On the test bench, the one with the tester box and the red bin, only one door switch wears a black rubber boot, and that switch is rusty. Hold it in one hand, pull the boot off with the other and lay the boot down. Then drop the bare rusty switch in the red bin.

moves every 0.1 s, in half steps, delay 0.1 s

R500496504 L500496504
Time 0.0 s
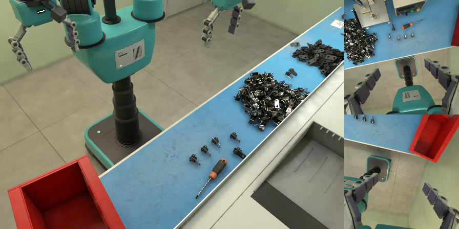C546 R427599393500600500429500430116e414518498 L541603433500600500429500430116e495529529

R500502504 L500502504
R500516504e500518496 L500516504e503520495
R501534503e500536496 L501536503e503538495
R501546503e500550496 L501548503e503552495
R501544503e500552496 L501546503e502554497
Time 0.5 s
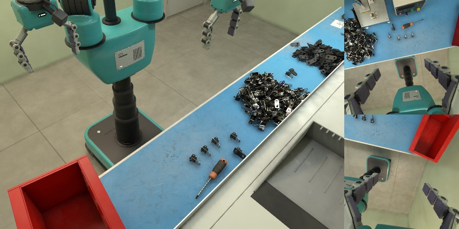C546 R427603393500600500429500430116e414523497 L541607433500600500429500430116e495533529

R501532503e501544498 L500532504e501544498
L500514504
R500502504
hold
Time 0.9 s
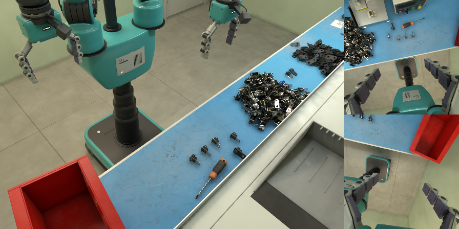C546 R428609392500600500429500430116e414528498 L541612433500600500429500430116e495539529

hold
hold
hold
R526508511502500497460 L513520498498512499460
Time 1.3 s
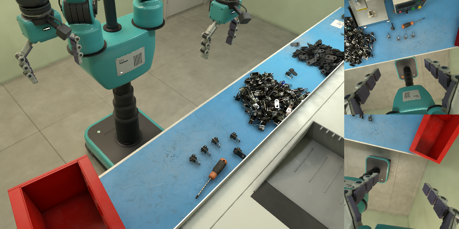C546 R428609393500600500429500430116e414528497 L542612433500600500429500430116e495539529

R555522517507500492460 L523544493499526497460
R588538524512500488460 L536566486499538497460
R607546527514500485460 L542574483500542496500
R617550530516500484462 L542578483500544496460
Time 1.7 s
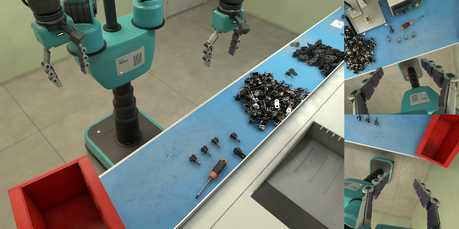C546 R438614395505600505429506430067e414528496 L546621431501600499419501442093e497540527

R619550531516500481500 L540576484500544496460
R620550534517500482500 L539576486499544497460
R620552534517500480500 L541576485499544497500
R621552532518500481500 L542576483500544496500
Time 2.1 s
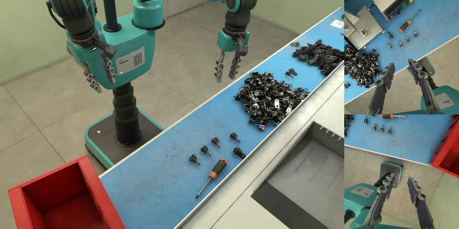C546 R461625401515598515430522432038e419530487 L554637427503600499405503469036e502547519

R621552532517500480500 L542576483499544495500
R622550530516500481500 L540576484499544495500
R621550532516500481500 L540576484498544496500
R621550532517500482500 L541576485500544496500
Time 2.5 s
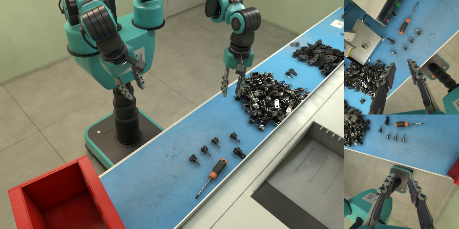C546 R479633405524594524433534434038e423532480 L560649424506600498400505492036e506552514

R619552531517500482500 L542576483500544496500
R620552529516500481500 L542578483500544496500
R620552529517500480500 L541576482499544497500
R621550532517500480500 L540576484499544497500
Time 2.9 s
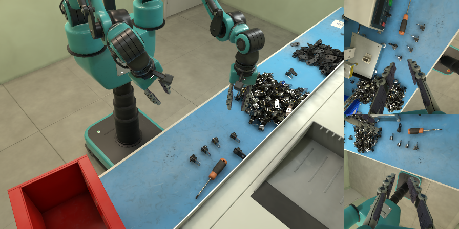C546 R503644411534587534438549439038e434539468 L569665420507600496403508522036e513563507

R618552533516500481500 L540576484499544495500
R614556535516502481500 L537578485499544495500
R606560537516502481500 L534578485499544495500
R584560538515500483500 L529580487499544497500
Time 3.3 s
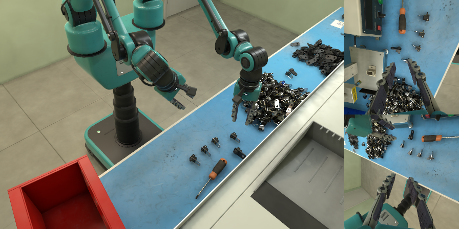C546 R521653416542581542443559443038e442545462 L575677418508599494411510544036e517570503

R560552536512500488500 L525582489499542497500
R531534526507500492500 L518578492499540497500
L510568494500534496500
R501500505 L504542498499524497500
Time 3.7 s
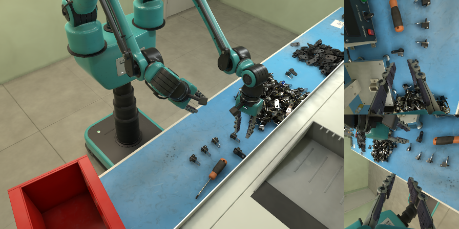C546 R531662421547575547447566448038e450553456 L579692415508599492425511565036e521582499

L501518498
hold
L501498503
hold
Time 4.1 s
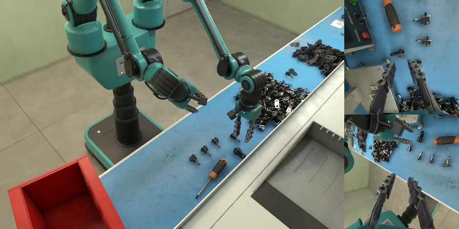C546 R531662421548574547447567448038e451553456 L580696415508599491431512571036e522586498

hold
hold
L498494503
R500494504 L498492503
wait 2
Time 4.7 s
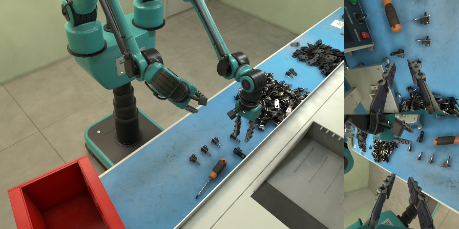C546 R531661421548574547447567448038e450553456 L579696415508599491431512571036e522585498

R499496502
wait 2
L501520498
L504542493
L506560490
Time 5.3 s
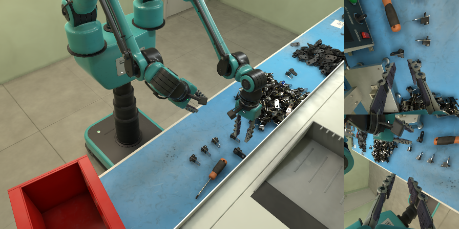C546 R531661421548574547447567448038e450553456 L579697415508599491431512571036e523588497

L506562490
L506556494
L504550498
L504542498
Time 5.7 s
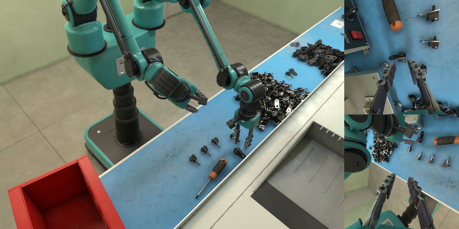C546 R531661421548574547447567448038e450553456 L581709413508599491431512571036e524598495

L503534499
L501520498
hold
L499500502
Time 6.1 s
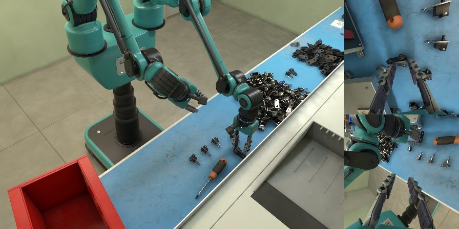C546 R531661421548574547447567448038e450553456 L581715412508599491431512571036e525603495

L499496502501500498464
hold
L499496502
hold
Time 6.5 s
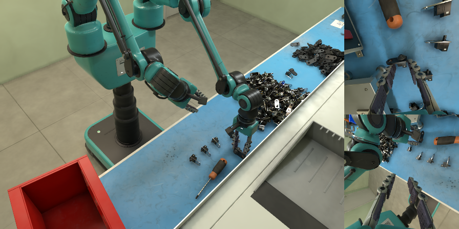C546 R531661421548574547447567448038e450553456 L581715412509599492431512571025e524603494

hold
hold
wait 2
R509512512 L497474505
R519528523 L493452512497500501500
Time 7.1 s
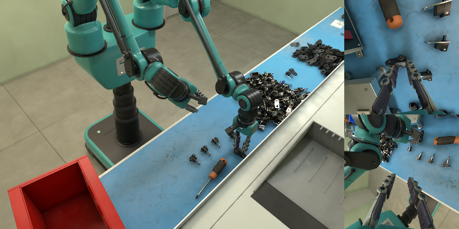C546 R531661421548574547447567448038e450553456 L581715412509599492431512571022e524603494

R530544532 L481436535490500508500
R534548537 L469440561484500516500
R536552538 L458456582476500525500
R535552539 L453474591473500530500
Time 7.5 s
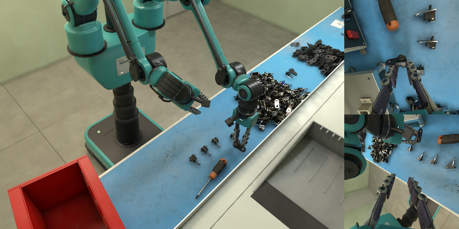C546 R536669426548574547447567448038e456558455 L578705419504599485430513570022e525585500

R536554538 L451486594470500535500
R536554538 L450490596470502535500
R537554536 L449490598468502534500
R535552535 L448490595468502534500
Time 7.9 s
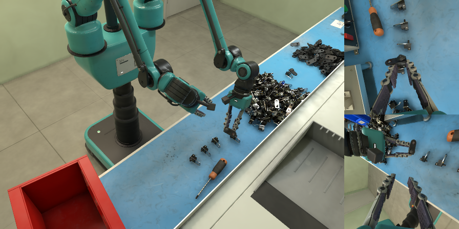C546 R542679433548574547447567448038e463564454 L569703435486593467428513568022e530575510

R532548536 L454490585472500532500
R528542531 L463492571477500526500
R518528520 L475494546485502517500
R507512509
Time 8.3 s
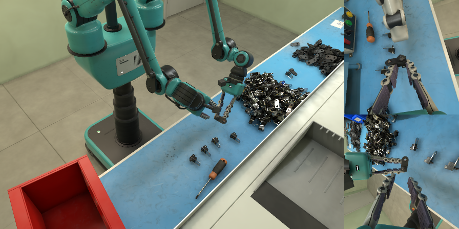C546 R548687438548574547447567448038e467569454 L562702447472584454426512566022e535574516

L494496506498502503500
L497498501
hold
hold
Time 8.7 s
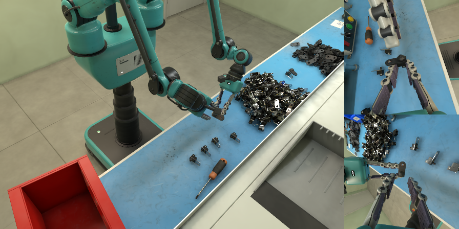C546 R549689439548574547447567448038e469570454 L561702450468581451426511566022e536574518

hold
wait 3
R506512513491496495500
R515526525486492489500
R521534531484492488500
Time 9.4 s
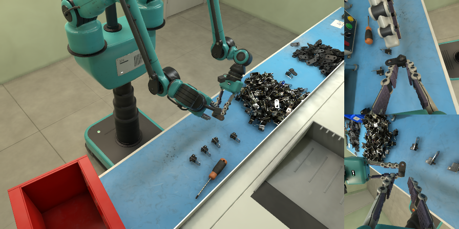C546 R549690440548575546449566446038e470571455 L561702450468581451426511566022e536574518

R520532526487494490500
R518528520
R514524515
R508514510
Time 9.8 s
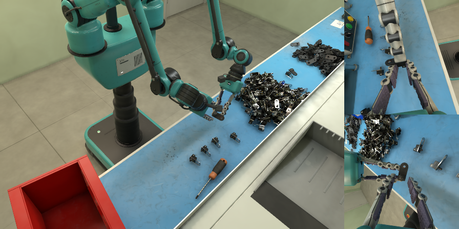C546 R553696444551575542454565439038e473574456 L561702450468581451426511566022e536574518

hold
hold
R499496502500500500462
hold
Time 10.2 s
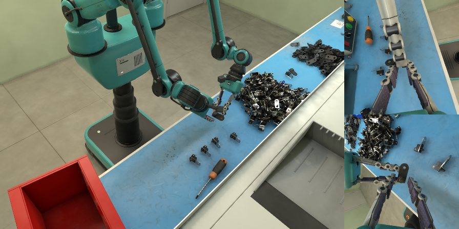C546 R554698445551575542454565439038e474575456 L561702450468581451426511566022e536574518

hold
hold
hold
hold
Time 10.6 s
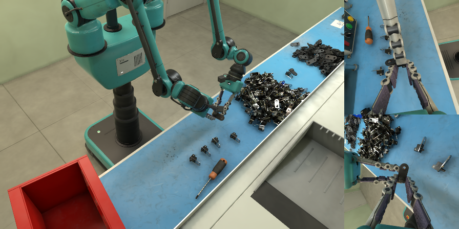C546 R554698445551575542454565439022e474575456 L561702450468581451426511566022e536574518

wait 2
R496492500
R493488496
R488482493
R486476489
R480470486
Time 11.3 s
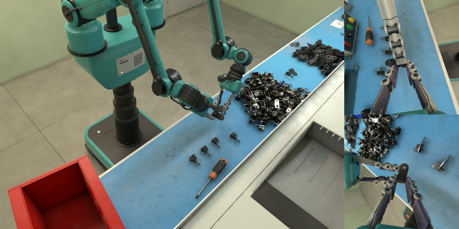C546 R553697445550575542454565439022e473574456 L561701450468581451426511566022e536574518

R477466484
R477468484 L497498501
R477468484
R484474488
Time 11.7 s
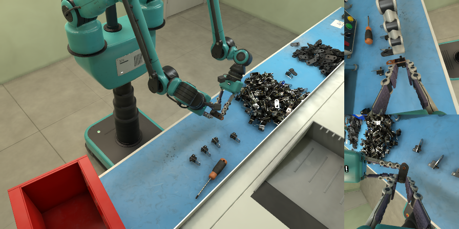C546 R550692442551575542454565439022e471571456 L561702450468581451426511566022e536574518

hold
hold
hold
R485514494490500513500
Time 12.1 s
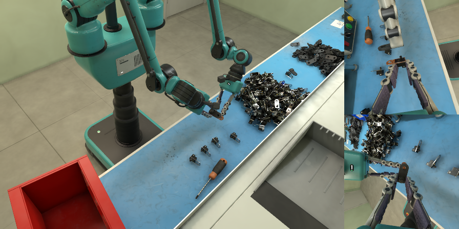C546 R549690441551575542454565439022e469569456 L561702450468581451426511566022e536574518

R473530486479500524500
R463542480471500534500
R461544479470500535500
R461544479469500537500
